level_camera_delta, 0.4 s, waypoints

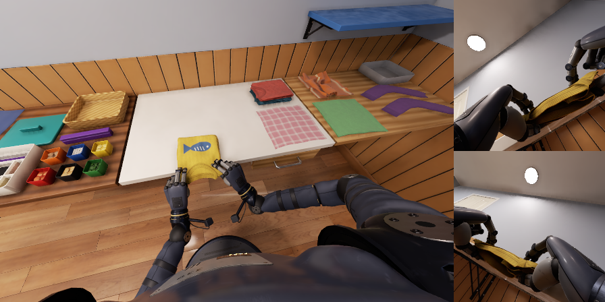R -45 529 315, -72 18 67, -13 -98 13, 21, tips 17 23 126, 23 58 124, 6 58 124, -10 43 56, -22 42 51. L -169 527 287, -11 17 98, 2 98 -17, 20, tips 15 -21 126, 23 -57 124, 5 -56 123, -10 -42 56, -22 -41 51. Base. Head -11 53. Camera 1331, 0 80 60, 100 0 0

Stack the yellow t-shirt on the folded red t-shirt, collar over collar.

R502497493501501500485t501534489i499493498m500491497r499499500l501499500 L501498493500499501480t502465489i499508497m500507497r500500500l500500500 B500500500
